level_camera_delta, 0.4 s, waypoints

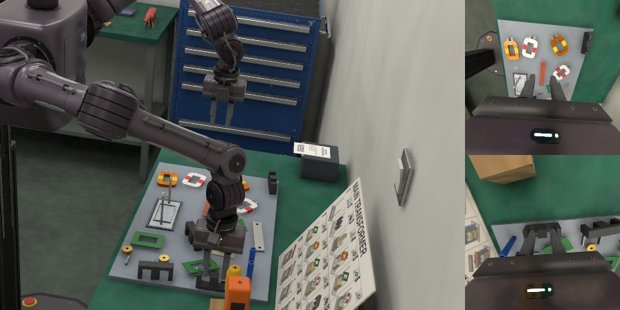R 68 917 1198, 0 100 0, -100 0 10, 30. L 54 742 1634, -1 100 0, 99 0 -11, 30. Base. Camera 975, 5 46 89, 99 -12 0

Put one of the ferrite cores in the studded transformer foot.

R500512500500500500500 L500500500
